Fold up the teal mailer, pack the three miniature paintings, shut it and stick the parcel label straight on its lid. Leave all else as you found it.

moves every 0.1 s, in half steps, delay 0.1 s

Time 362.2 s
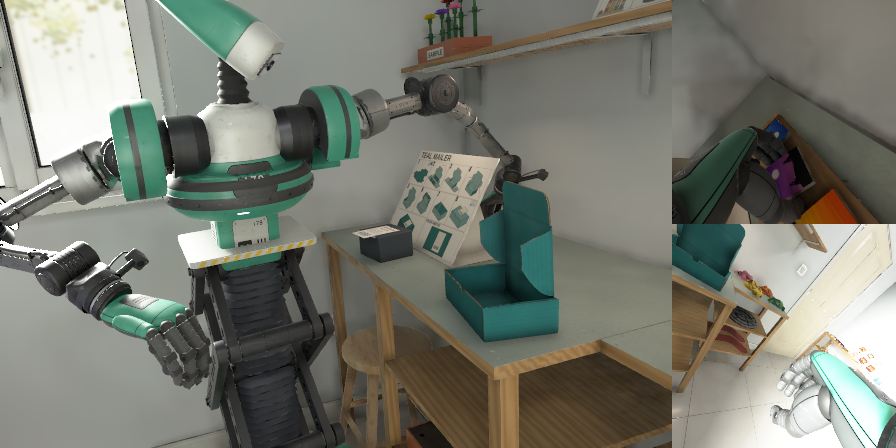C513 R440584401529595490590469469020t515529624i521564625m504564625r487565622l473567610e334538458 L616600619497600500510500400060t515491624i521416625m504416625r487416622l472414609e560497568

L500498500t501481498i500511499m500505499r500505500l500505500
L500490498t501484498i500510499
L500480498t500484498i500512499m500505499l500503500
L500464500m500505500
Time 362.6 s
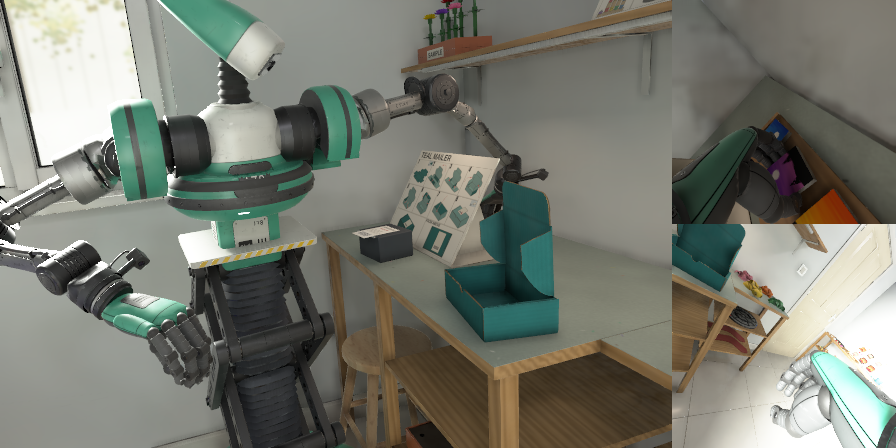C513 R440584401529595490590470469020t515529624i521564625m504564625r487565622l473567610e334538458 L616599619497600500510500400052t516485624i521419625m504419625r487420622l472420610e559495568

L498454502
L498442502r501503500
L496442500
L498460500
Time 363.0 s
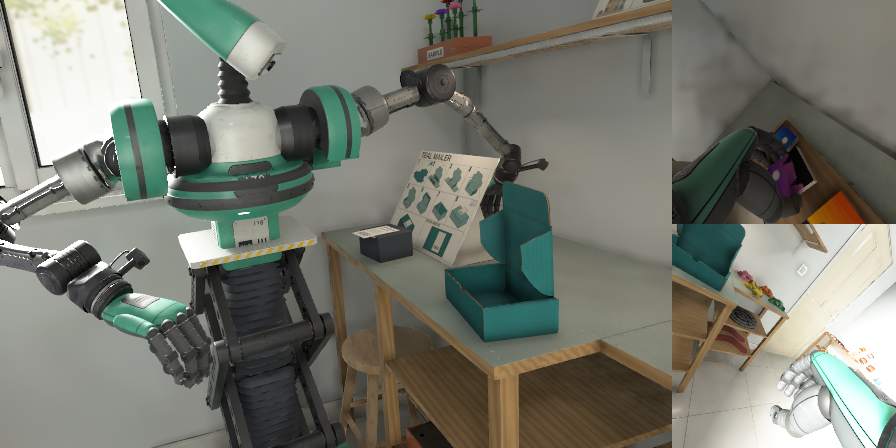C513 R440584401529595490590470469020t515529624i521564625m504564625r487565622l473567610e334538458 L616591619497600500510500400051t515486624i521420625m504419625r487420622l472422609e557490569

L498484500
hold
hold
hold
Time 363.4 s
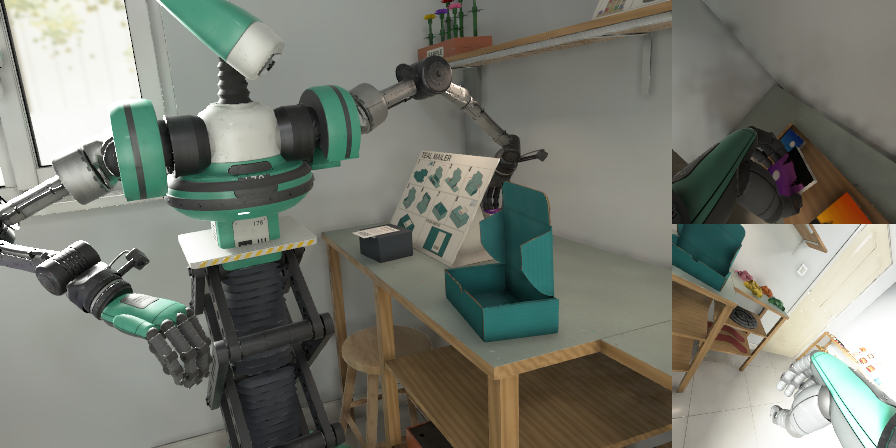C513 R440584401529595490590470469020t515529624i521564625m504564625r487565622l473567610e334538458 L615586619497600500510500400051t515486624i521420625m504420625r488420622l472422609e556486569

L513492446500494498500
L523484390500488498500
L532480356502484496500
L531480358502484496500
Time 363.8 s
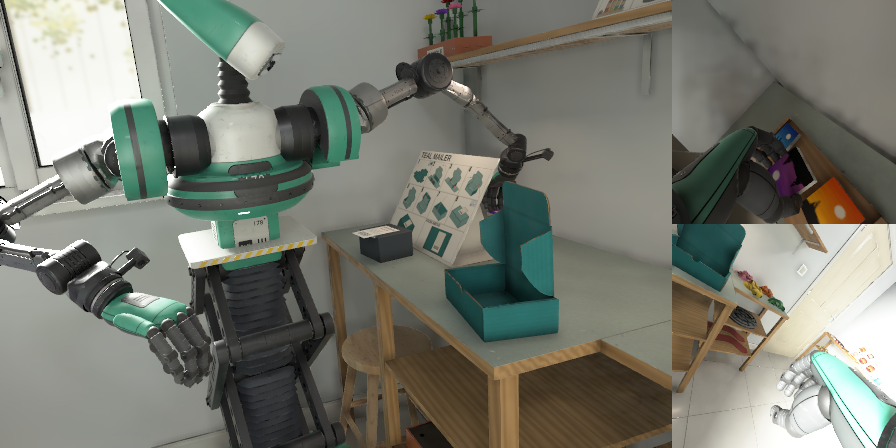C513 R440584401529595490590469469020t515529624i521564625m504564625r487565622l473567610e334538458 L618585609498600499513500401051t515486624i521420625m504420625r488420622l472422609e556485567

L528478358502484498500
L524474358504484500500e520510466
L520468358508484504500
L516462360510488506500
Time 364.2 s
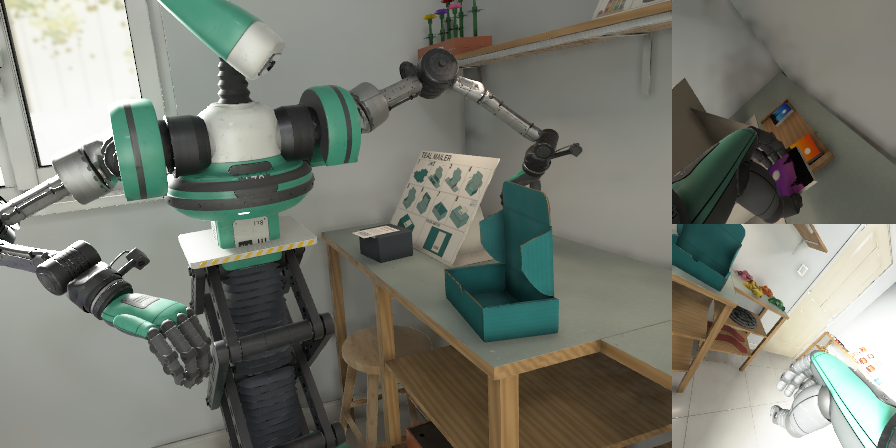C513 R440584401529595490590470469020t515529624i521564625m504564625r487565622l473567610e334538458 L624580578499600503526503403051t515486624i521420625m504420625r488420622l472422609e561486559

L497460366510496510500
L475458378508506514500
L443454389502516514500
L419450401496524514500
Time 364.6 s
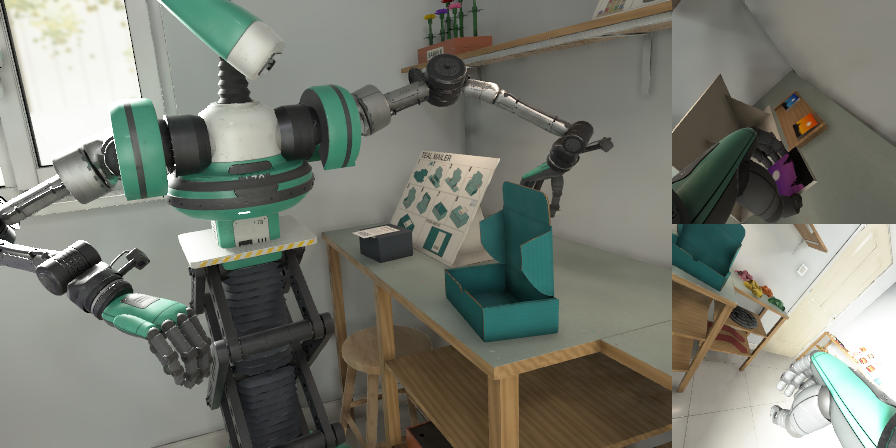C513 R440584401529595490590470469020t515529624i521564625m504564625r487565622l473567610e334538458 L623573555493599509528511404051t515486624i521420625m504420625r488420622l472422609e563489555

L401444411490530512500e462420506
L393442423486532512500e452418513
L385440441486534510500
L378438457486534510500
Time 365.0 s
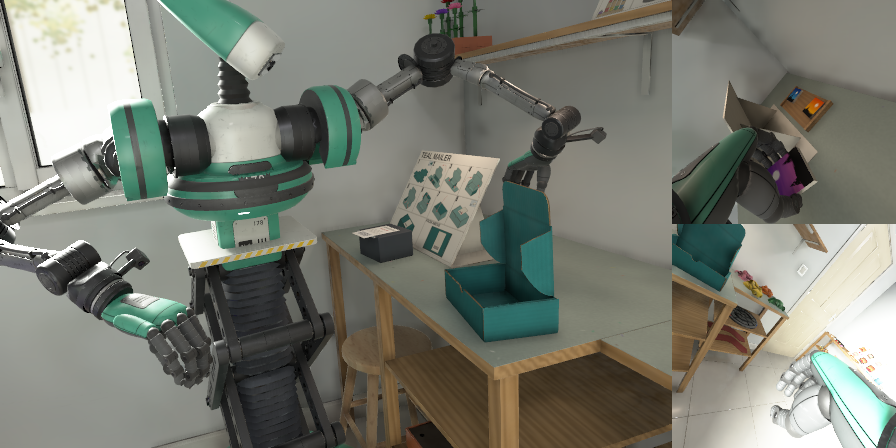C513 R440584401529595490590470469020t515529624i521564625m504564625r487565622l473567610e334538458 L605562536487599506508507401051t515486624i521420625m504420625r488420622l472422609e557475555

L372442469490532510500
L370448469492530512500
L377462449496532514500
L389474425496538514500
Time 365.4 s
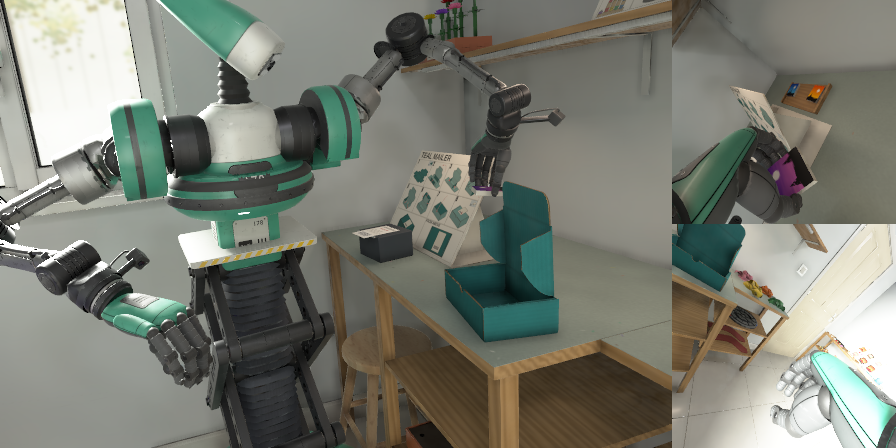C513 R440584401529595490590470469020t515529624i521564625m504564625r487565622l473567610e334538458 L580551528483598503485500401051t515486624i521420625m504420625r488420622l472422609e543462563

L413492397494546514500
L437504377490552514500
L455514366486556512500e559530431
L465522364484558506500e551522421
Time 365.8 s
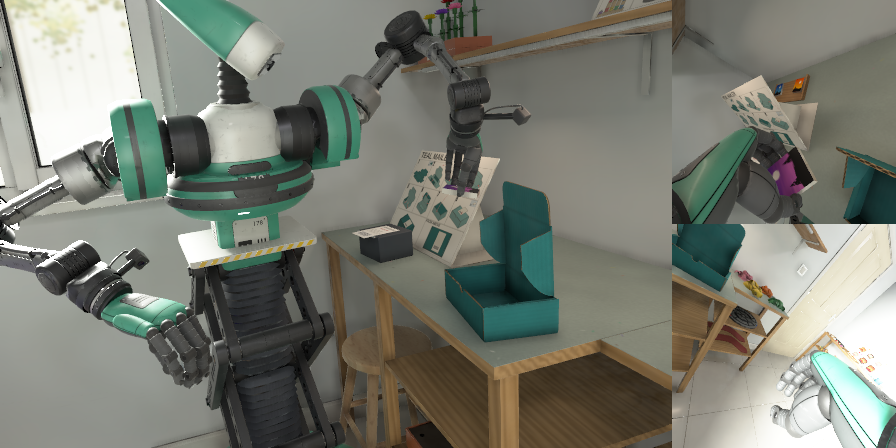C513 R440584401529595490590470469020t515529624i521564625m504564625r487565622l473567610e334538458 L562548510476597505457495410051t515486624i521420625m504420625r488420622l472422609e546463559

L473532368480558500500e535512412
L481544378478556496500
L493560404478556494500
L505574430478556492500
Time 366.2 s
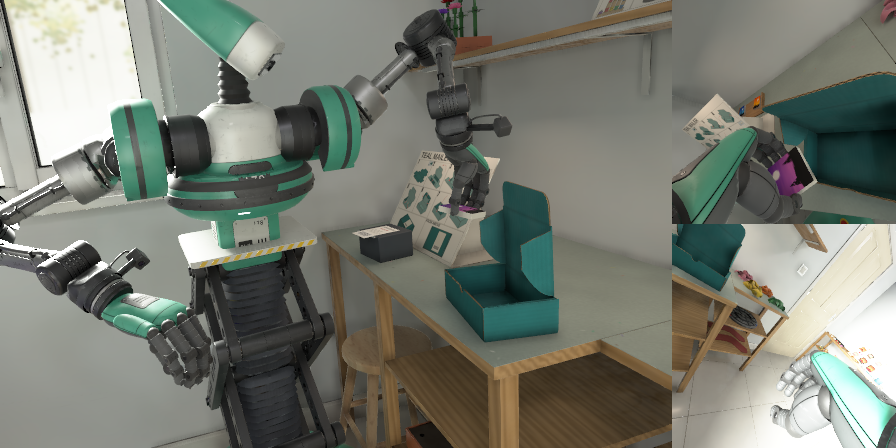C513 R440584401529595490590470469020t515529624i521564625m504564625r487565622l473567610e334538458 L556554484478597504426486435051t515486624i521420625m504420625r488420622l472422609e554466541

L518590462482558488500
L530598482486556484500
L538594496494552478500
L540578498500546474500e512524458
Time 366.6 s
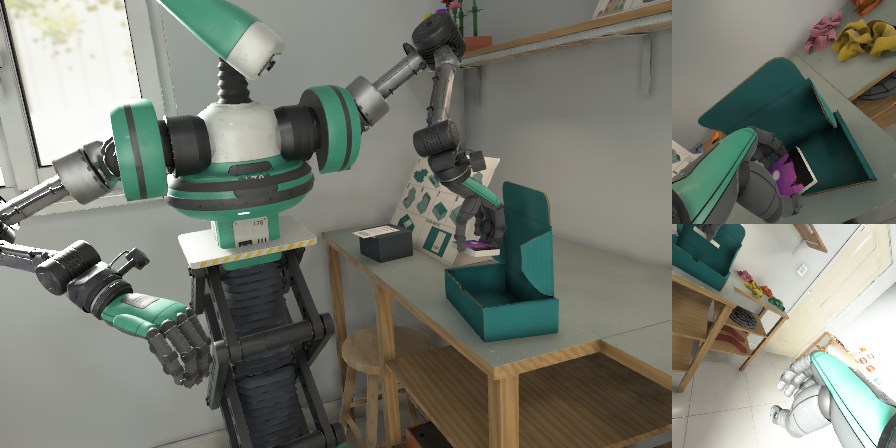C513 R440584401529595490590470469020t515529624i521564625m504564625r487565622l473567610e334538458 L560571474487599501406488469051t515486624i521420625m504420625r488420622l472422609e557470533

L526548500502530480500e510520470
L510520500
hold
L500500502
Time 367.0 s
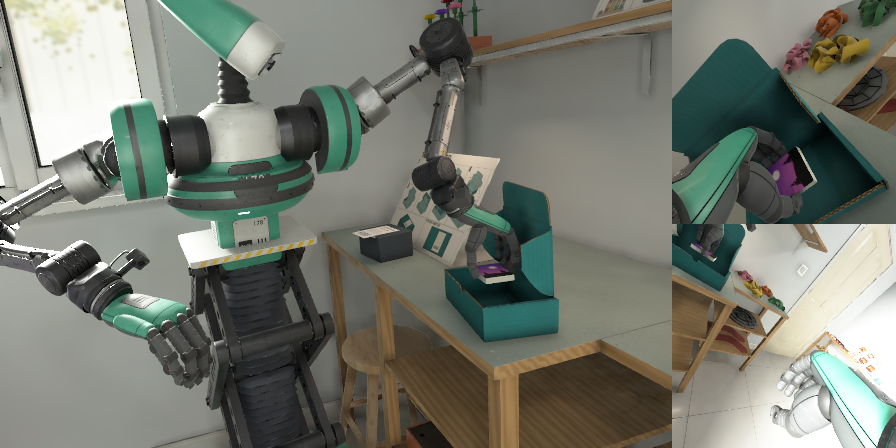C513 R440584401529595490590470469020t515529624i521564625m504564625r487565622l473567610e334538458 L566582474499600503400500491051t515486624i521420625m504420625r488420622l472422609e559474527

hold
hold
L502526504
L504552506
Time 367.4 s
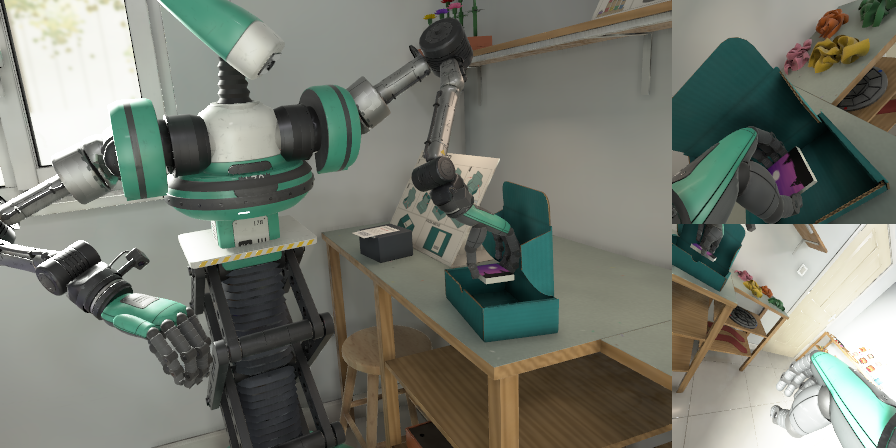C513 R440584401529595490590470469020t515529624i521564625m504564625r487565622l473567610e334538458 L566582474500600503400500491051t515486624i521420625m504420625r488420622l472422609e560474527

L504566508
L504562504t501482497i500510499r499503499
L502554502e514542478
L502546500e516544490
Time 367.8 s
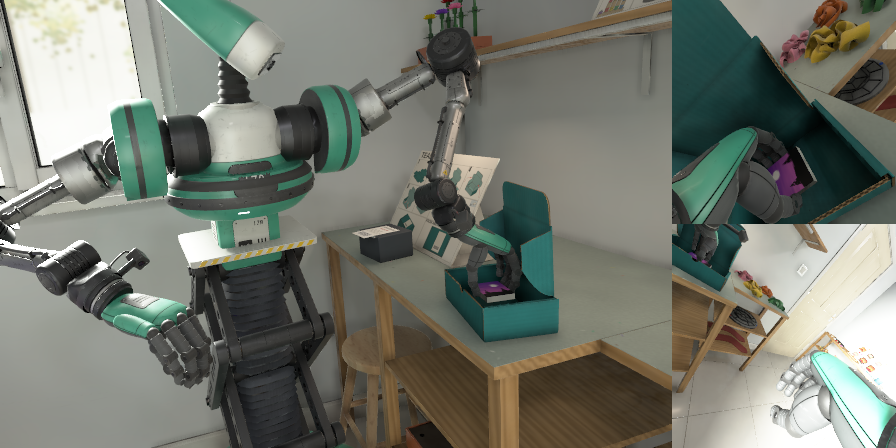C513 R440584401529595490590470469020t515529624i521564625m504564625r487565622l473567610e334538458 L567595475499600503400500490051t515486624i521420625m504420625r487421622l472422609e563482521

L502534500e512538494
L502524500
L500512500
hold
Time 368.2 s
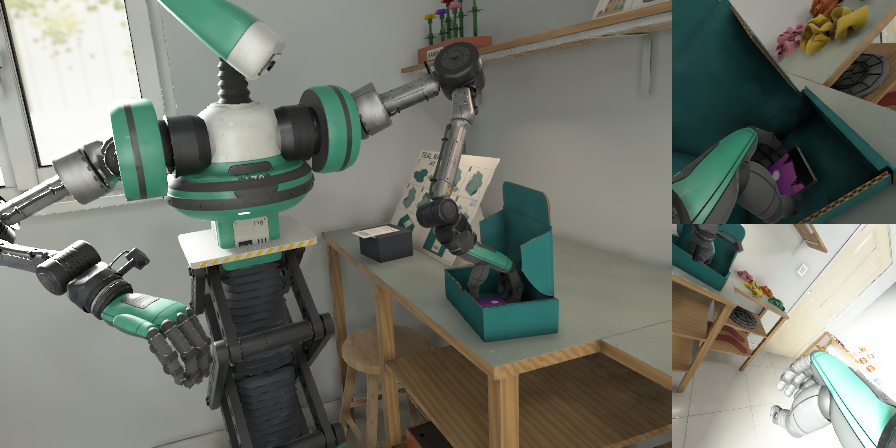C513 R440584401529595490590470469020t515529624i521564625m504564625r487565622l473567610e334538458 L567601475499600503400500490051t515486624i521420625m504420625r487421621l472422609e564488520

hold
Lt500487499i500507500m501503500r500502500
Lt500496500i500503500m500501500r500501500
Lt500501500i500499500m500499500r500499500l500499500
Lt500501500l500498500
Lt500501500i500498500m500498500r500498500l500497500
Lt500502500i500498500m500497500r500497500l500497500
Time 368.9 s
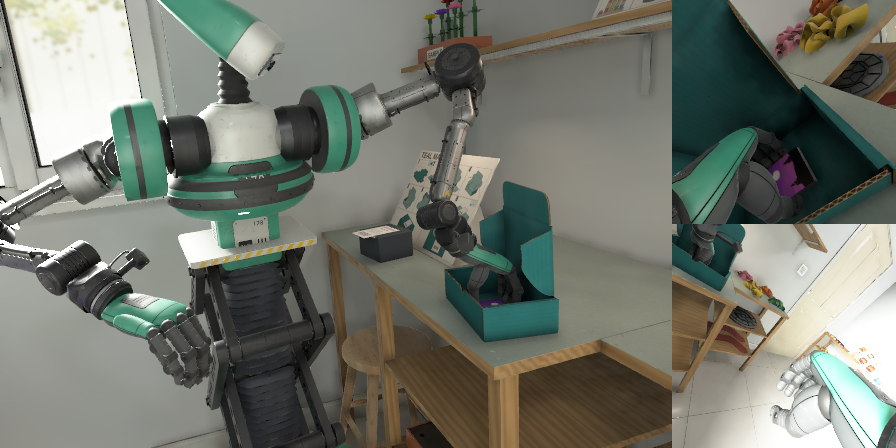C513 R440584401529595490590470469020t515529624i521564625m504564625r487565622l473567610e334538458 L567601475499600503400500491055t515488624i521418625m504418625r487419621l472421609e565488520

Lt500504500i500496500m500496500r500495500l500496500
Lt500504500i500497500m500498500l500496500
Li500499500m500499500l500495500
Lr501499500l500496500
L500498500
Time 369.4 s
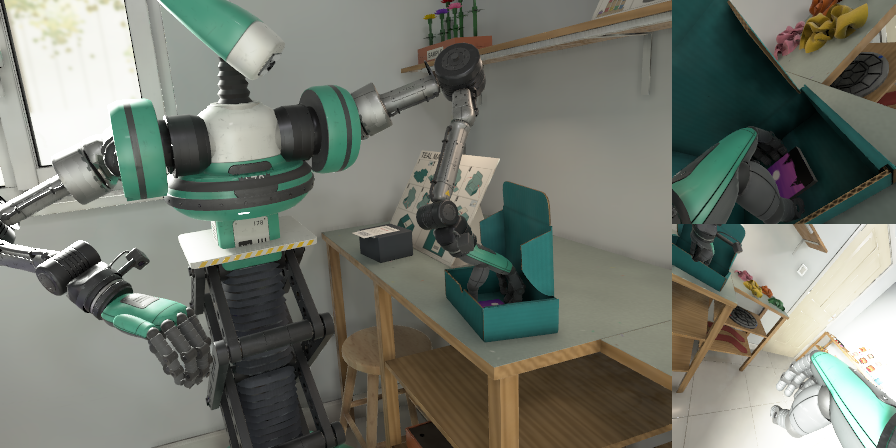C513 R440584401529595490590470469020t515529624i521564625m504564625r487565622l473567610e334538458 L567601475499600503400500490062t515492624i521414625m504415625r487414621l472413609e565488520

L500486500
L498472500
L496454500
L496442502
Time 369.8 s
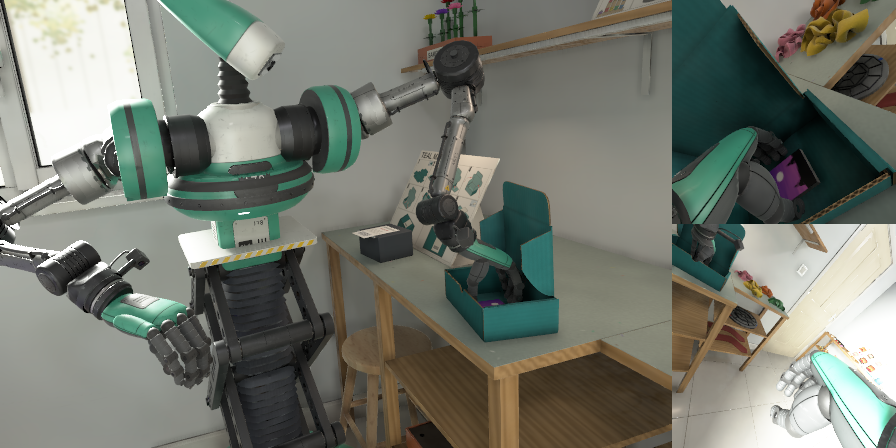C513 R440584401529595490590470469020t515529624i521564625m504564625r487565622l473567610e334538458 L567598475500600503400500491062t515492624i521415625m504415625r488414621l472412609e564486521

L496430500
L496430500
L496454500e490474522
L500482502
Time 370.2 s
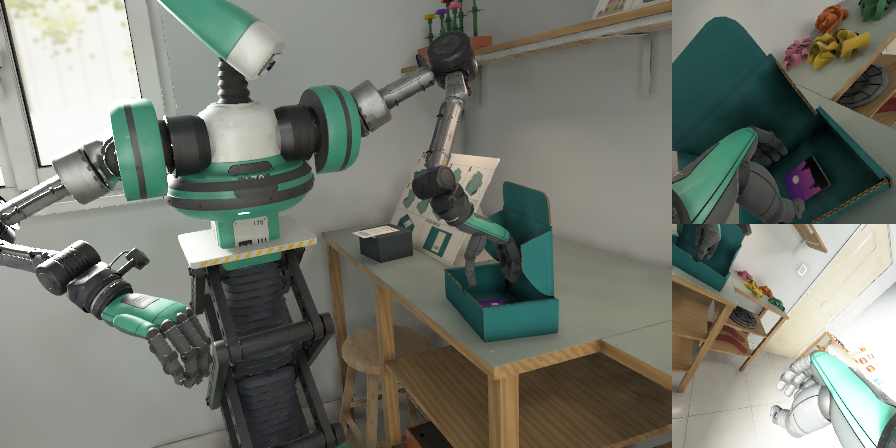C513 R440584401529595490590469469020t515529624i521564625m504564625r487565622l473567610e334538458 L566584475499600503400500490062t515492624i521415625m504415625r488414621l472413609e562479531

L500498500
hold
hold
L480460496498482512500l501499500
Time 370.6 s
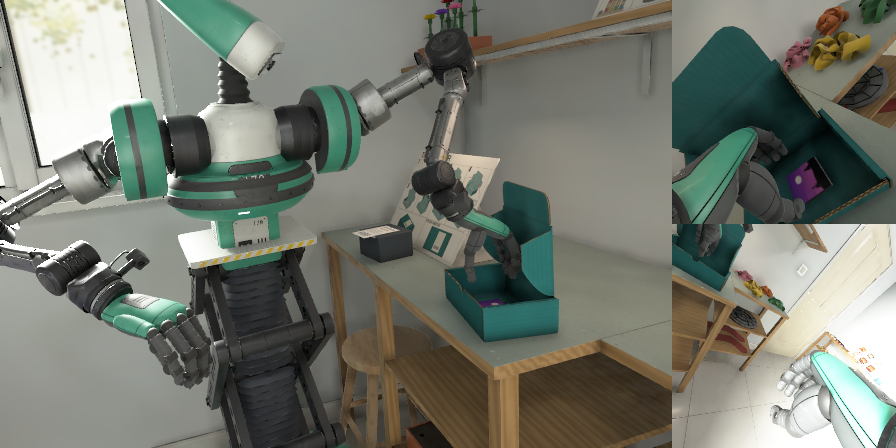C513 R440584401529595490590470469020t515529624i521564625m504564625r487565622l473567610e334538458 L566584475499600503400500491062t515492624i521415625m504415625r488414621l472413609e562478530

L462420494494462524500m500499500r500499500
L456394494498450526500
L462396506506446522500i500499500
L474404524514444518500
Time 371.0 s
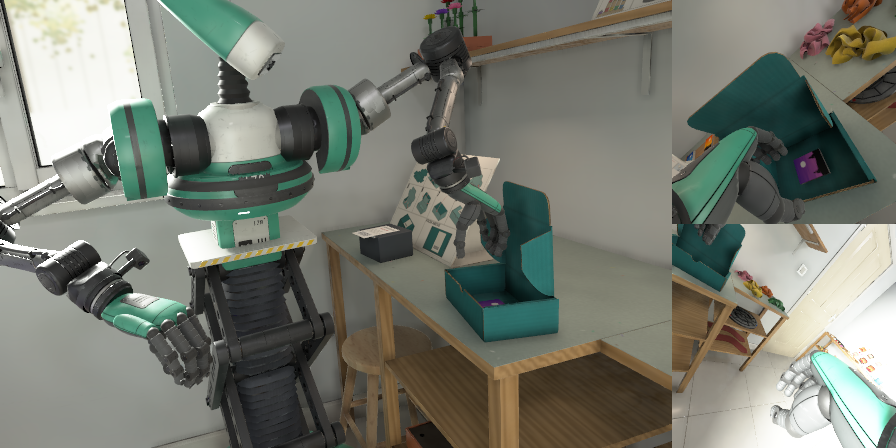C513 R440584401529595490590469469020t515529624i521564625m504564625r487565622l473567610e334538458 L558566475484599499409485461063t515492624i521415625m504414625r488413621l473411609e560475538

L486416546518444514500t500501500m500499500l500499500
L501430580520444512500e489496556
L511446608522446508500r500499500e471476570
L519460628520444504500e447452575
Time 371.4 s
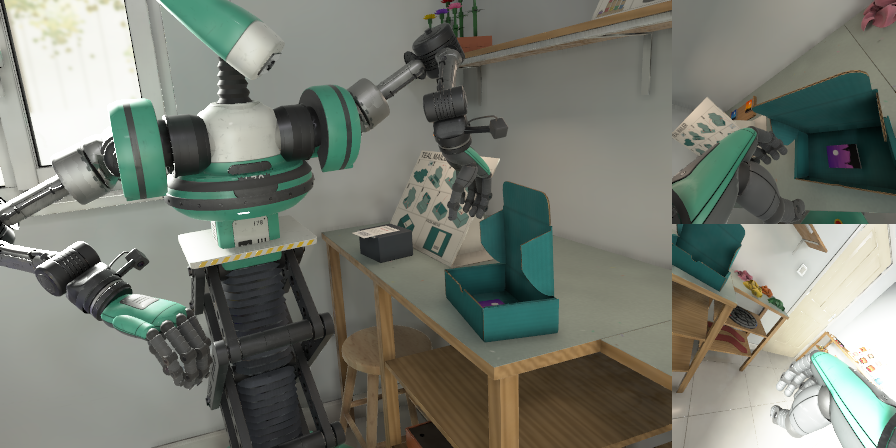C513 R440584401529595490590469469020t515529624i521564625m504564625r487565622l473567610e334538458 L557552489476597503431485429064t515493624i521414625m504413625r488413621l473412609e557472548

L526470636518442500500i500499500e435448575
L537478636516442496500e435460573
L549488633516444492500t500501500m500499500
L573502617512450490500
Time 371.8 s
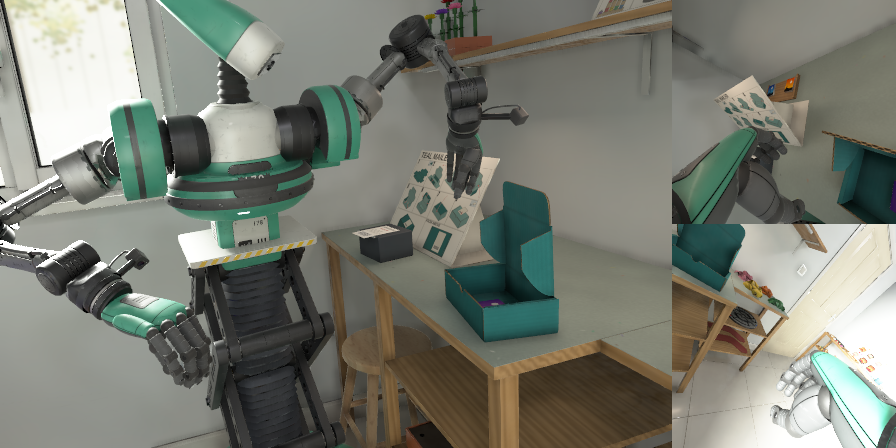C513 R440584401529595490590469469020t515529624i521564625m504564625r487565622l473567610e334538458 L564548515476597503464494407065t515493624i521413625m504413625r488413621l473412609e544464563

L595514595508454488500i500499500r500499500l499498499
L615530567506462488500
L626542545508468490500
L630554535510470490500
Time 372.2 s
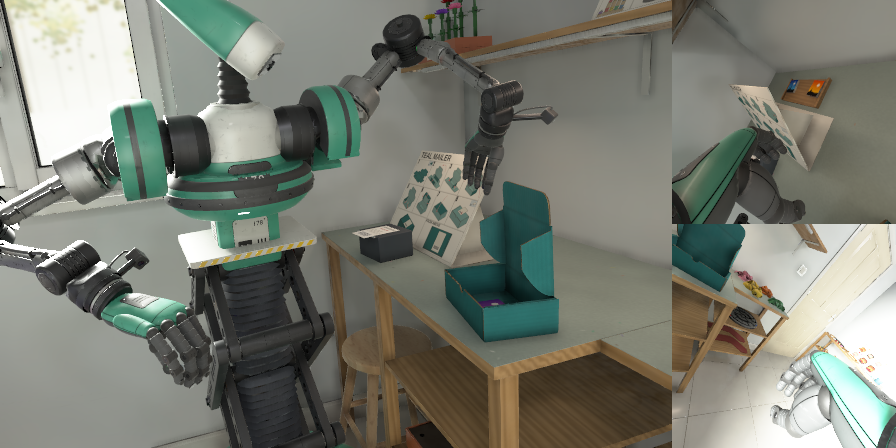C513 R440584401529595490590469469020t515529624i521564625m504564625r487565622l473567610e334538458 L585553529481598502490500401066t515494624i521412625m504412625r488412621l473413610e546466563

L628560535514468490500t500501500m500499500r500499500
L619560551514466490500
L609558567514466488500i500499500
L601556583512468486500
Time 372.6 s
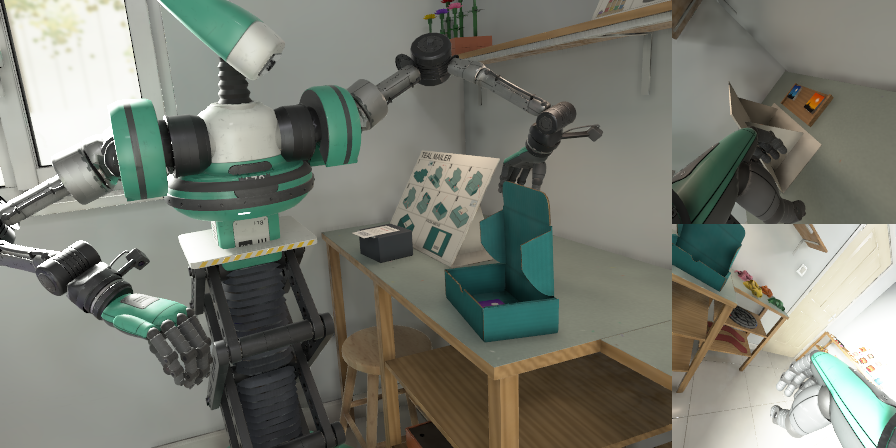C513 R440584401529595490590470469020t515529624i521564625m504564625r487565622l473567610e334538458 L609564539485599506513508401067t515494624i521412625m504412625r488411621l473413610e559480556

L593552593508472484500t500501500m500499500l500496499
L575548605502480484500
L551544613498488482500i500499500r500499500l499496499
L519540618494494484500
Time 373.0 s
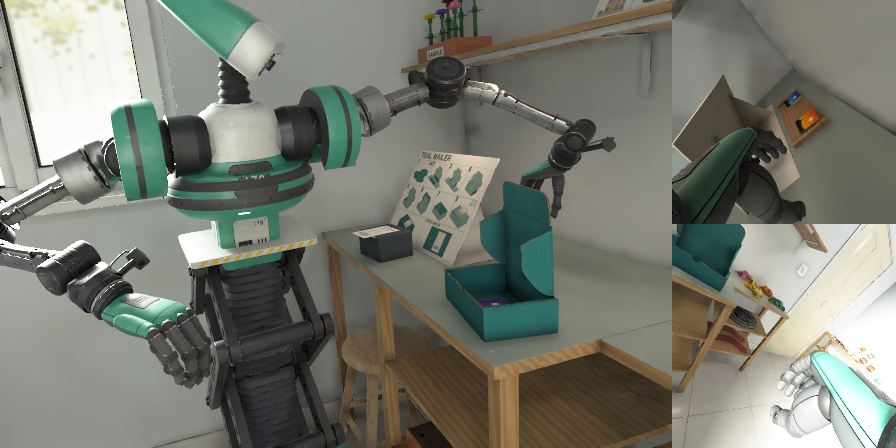C513 R440584401529595490590470469020t515529624i521564625m504564625r487565622l473567610e334538458 L623573556492599507528509404069t515495625i521411625m504411625r488411621l473410609e563490556

L497534620494500488500t500501500m500499500
L487530614494504494500l500499500
L491526604496506496500r500499500
L495526598496508498500
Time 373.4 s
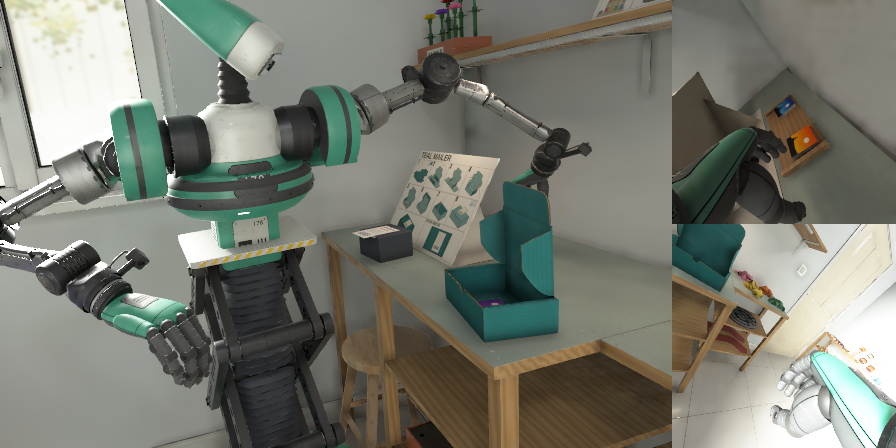C513 R440584401529595490590469469020t515529624i521564625m504564625r487565622l473567610e334538458 L623581581499600502527502404070t515496625i521411625m504410625r488410621l472409609e560487562

L495526596498508498500t500501500i500499500
L493526596498508498500
L493522590498506498500
L495514558498504500500
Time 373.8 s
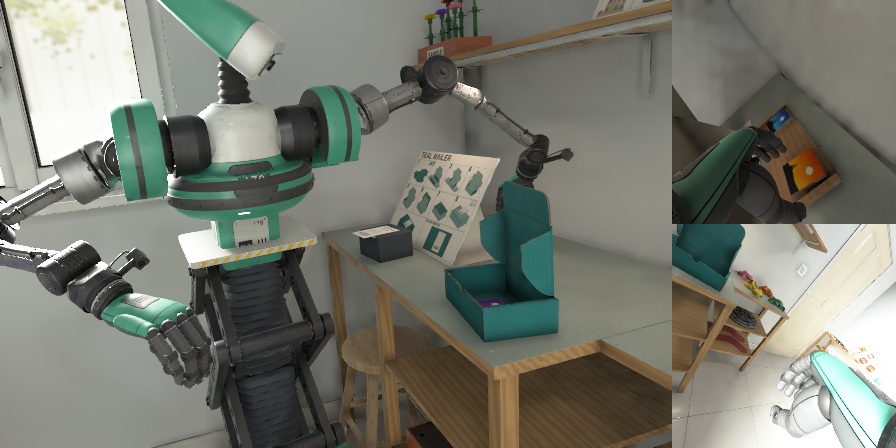C513 R440584401529595490590469469020t515529624i521564625m504564625r487565622l473567610e334538458 L623586598500600500523500403071t515496625i521410625m504410625r487409621l472409609e559488564

L498504524500502500500
L500500502
hold
hold
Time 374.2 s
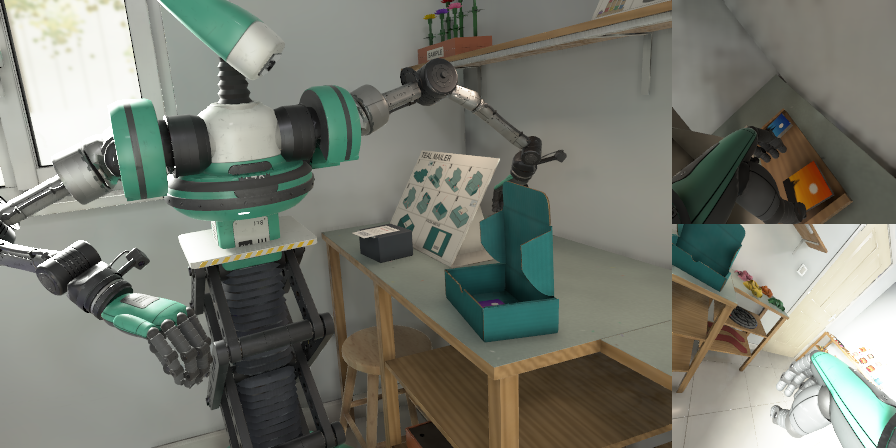C513 R440584401529595490590470469020t515529624i521564625m504564625r487565622l473567610e334538458 L622587603500600500521500402071t515496625i521410625m504410625r487409621l472409609e559489566

L502524500
L502548502
L500552500
L500536500
